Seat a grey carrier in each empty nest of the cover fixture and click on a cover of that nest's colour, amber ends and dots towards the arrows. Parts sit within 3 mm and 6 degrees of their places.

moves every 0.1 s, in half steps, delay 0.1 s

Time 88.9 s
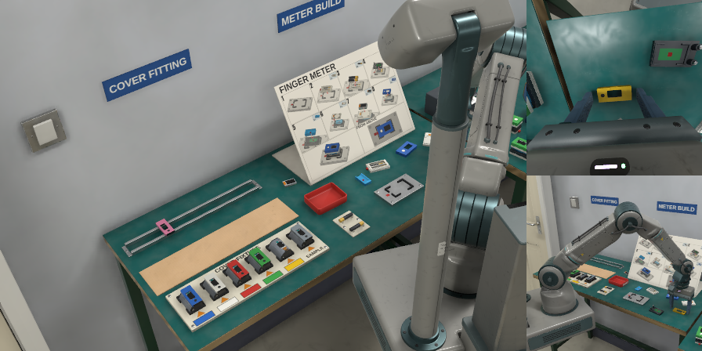C539 R616790625500600500418500442074e618669562

hold
hold
R502500500500500500460
R500500500500500500460
R500500500500500500460
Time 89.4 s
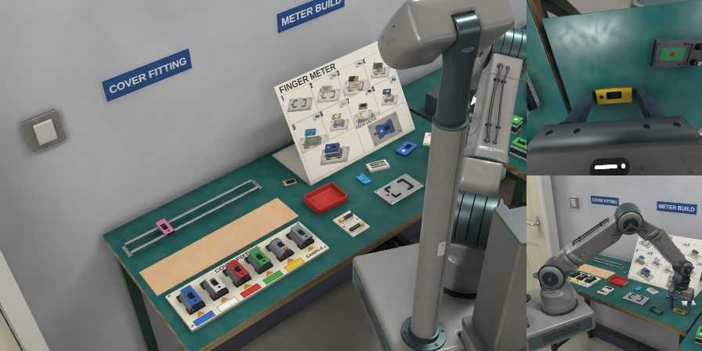C539 R616791625500600500418500442069e618671563

R500500500500500500490
R500500500500500500490
R500500500500500500490
hold
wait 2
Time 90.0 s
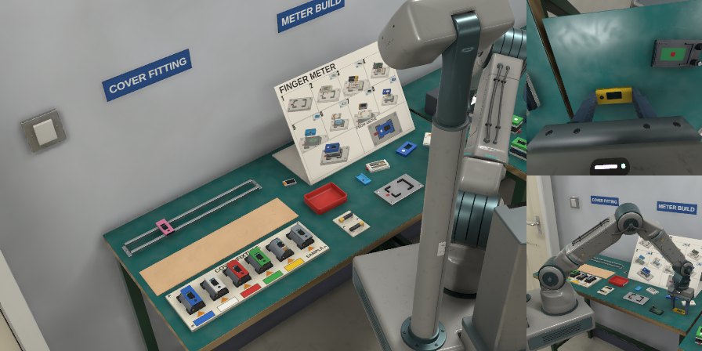C539 R616791625500600500418500442059e618671563

hold
R500488500
R498472498
R492444492500502500500
R479424485500504500500
R452426466500510500500e474442455
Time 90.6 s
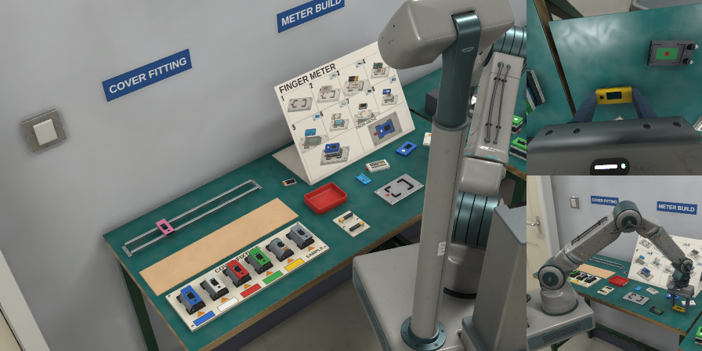C539 R615786624500600500418500443059e618667560

R425446446500516500500
R403472431500528500500
R392488425500536502500
R390500423498542502500
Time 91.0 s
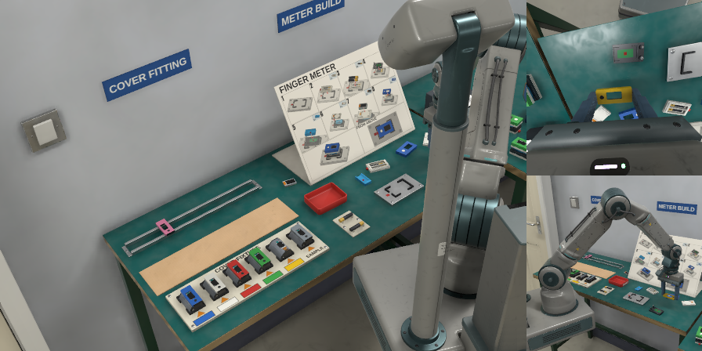C539 R602775615500600500412501452059e610655551

R392500421498542502500
R390500421500544500500
R390500421500544500500
R390500421500544500500
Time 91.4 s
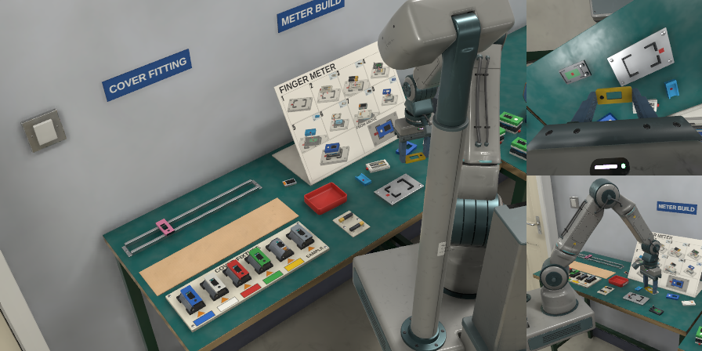C539 R581775599500600500402500480059e595648545

R390500423500544502500
R390500421500544502500
R390500421498544502500
R390500421498542502500
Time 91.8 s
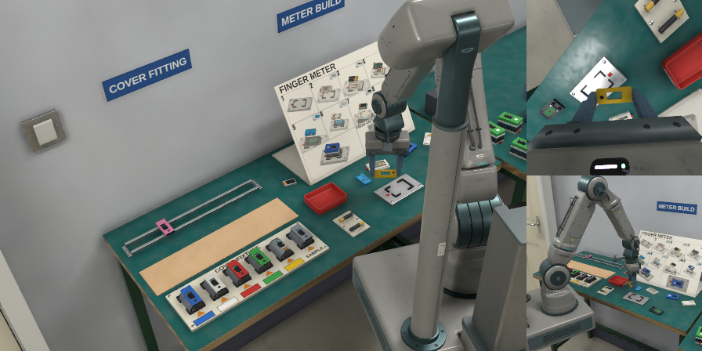C539 R559775584500600500401500510059e581644538

R390500421500544502500
R390500419500544500500
R388498421500544502500
R390500421498544502500
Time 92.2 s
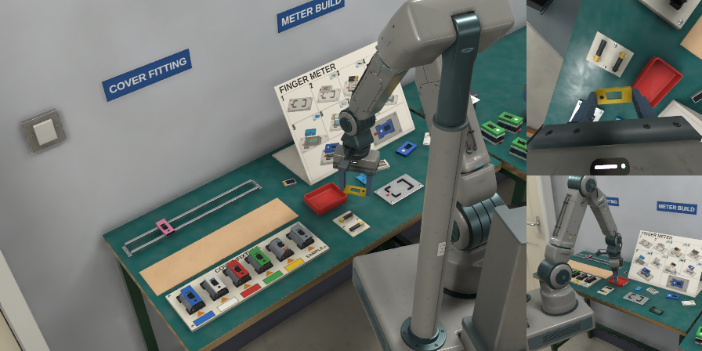C539 R537775568500600500408500539059e567642530

R390500421498544502500
R390500419500544500500e440508463
R390500419500542500500e442510461
R392500419500538502500
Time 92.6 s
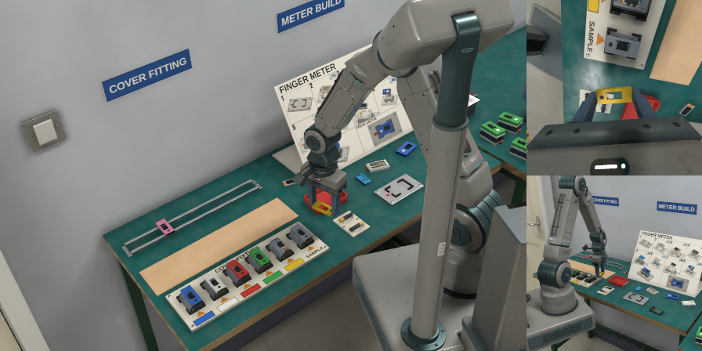C539 R516775552500600500424500565059e555643522

R394504423498530502500
R409512434500520502500
R429524449500510500500
R458528470500504500500
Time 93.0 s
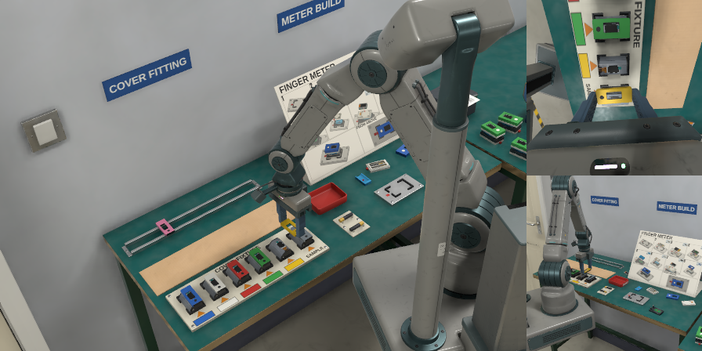C539 R495776537500600500439500579059e543647514

R481526485
R496516496
hold
hold
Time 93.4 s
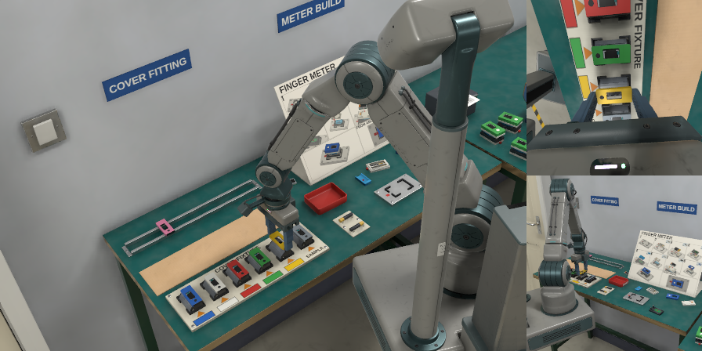C539 R490781533500600500441500581059e537650513

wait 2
R502506502
R502512502
R502518502
R500520500
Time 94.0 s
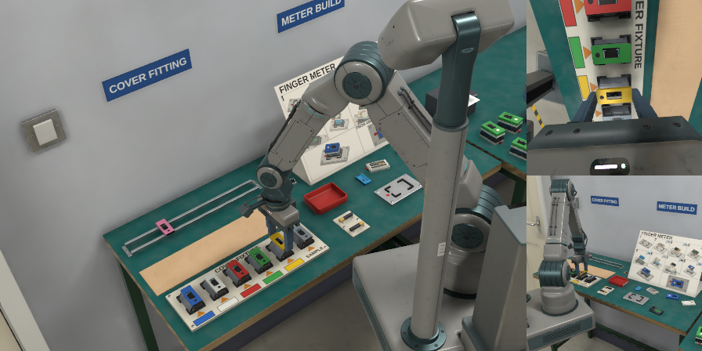C539 R490782533500600500441500580059e536651513

R500520500
R500520500
R500522500
R500526500
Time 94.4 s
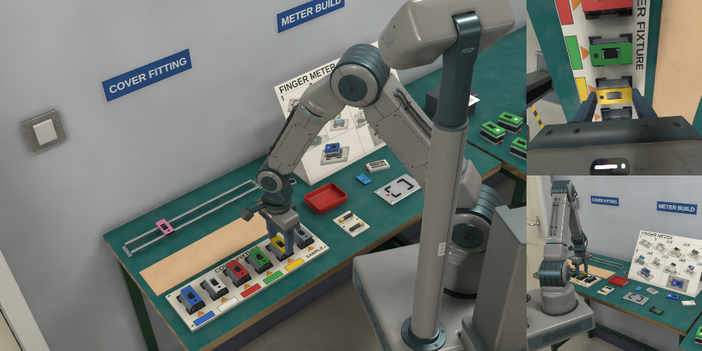C539 R490784533500600500441500580059e534652514

R500526500
hold
R500518500
R500508500
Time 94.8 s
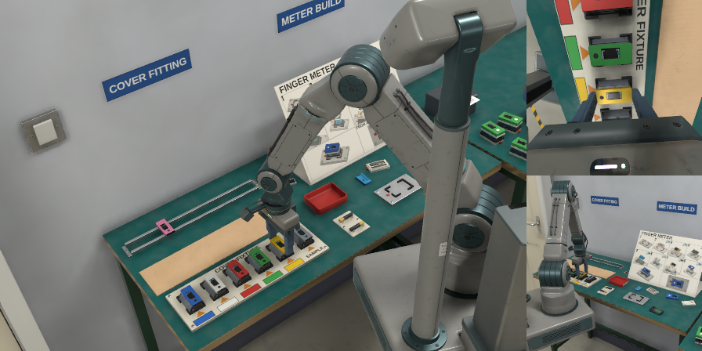C539 R490785533500600500441500580059e534653515

R500500500
R500492500
hold
hold
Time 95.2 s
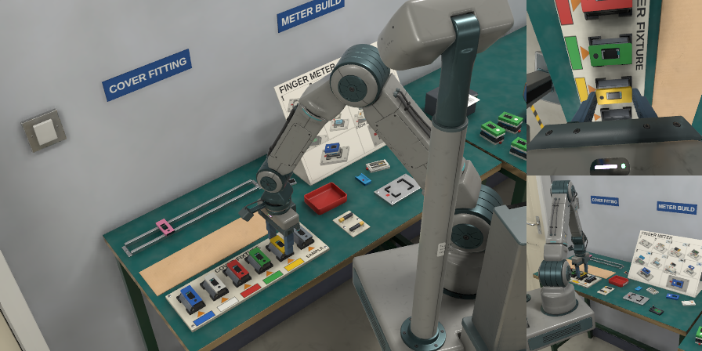C539 R490784533500600500441500580059e535652514

R502498500
hold
hold
R500500500
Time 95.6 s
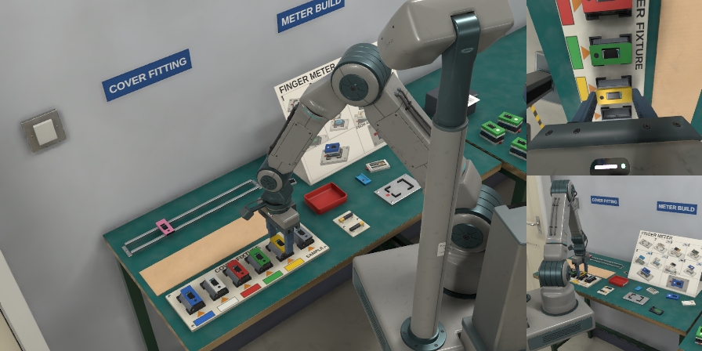C539 R490784533500600500441500580059e535652514

hold
R500506500
R500510500
R500510500
R500504500500500500515
hold
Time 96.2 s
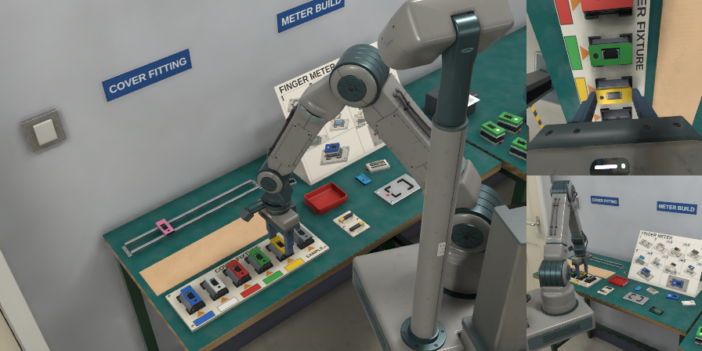C539 R490785533500600500441500580059e534652514

hold
hold
R500498500
R500490500
R500476500
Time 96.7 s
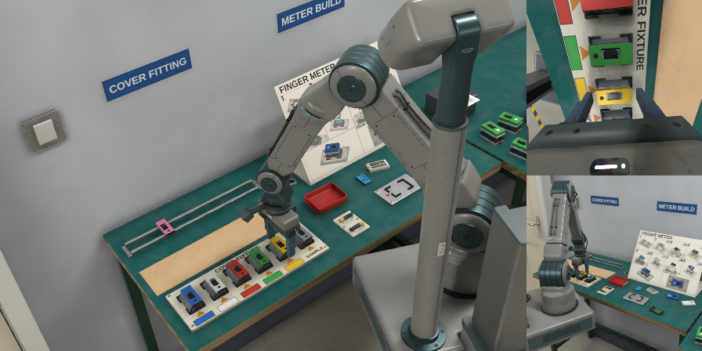C539 R490785533500600500441500580074e534653514

R502450500
R502428500
R500412500
R500412500500500500536
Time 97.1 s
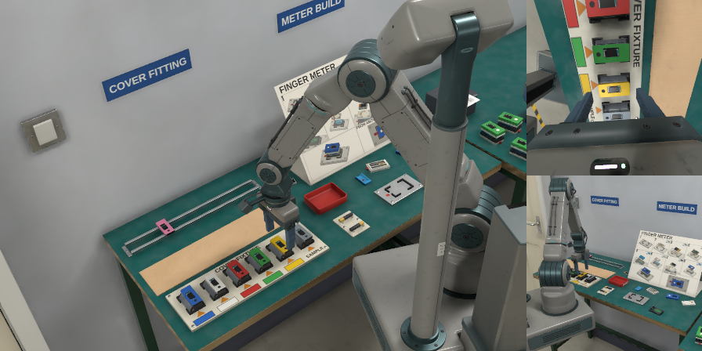C539 R490776533500600500441500580074e539648512

R500430500
R502454500
R500480500
R500492500
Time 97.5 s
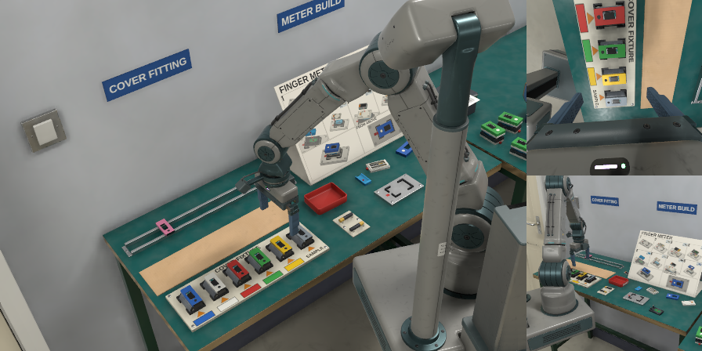C539 R490762533500600500441500580110e548642508

hold
hold
hold
hold
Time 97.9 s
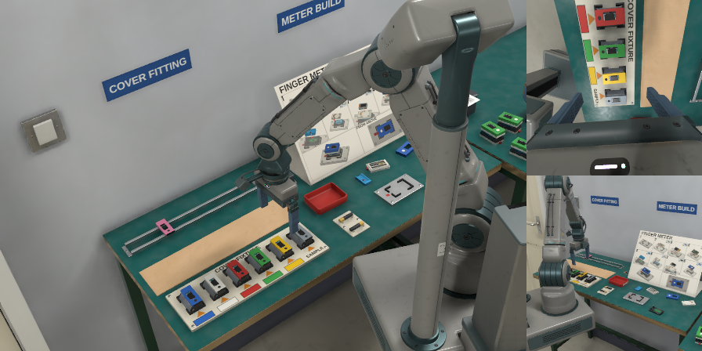C539 R490761533500600500441500580110e549642508

hold
hold
hold
hold
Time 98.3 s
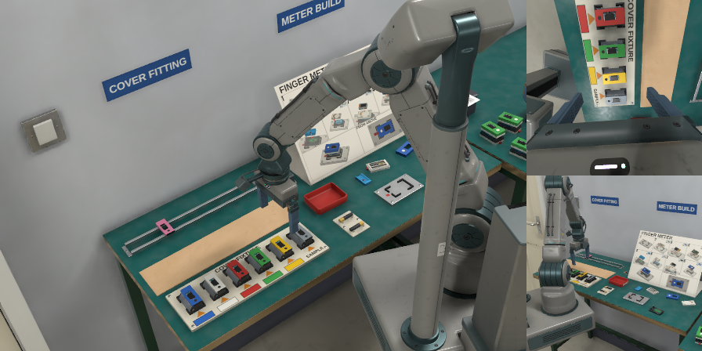C539 R490761533500600500441500580110e548642508

done
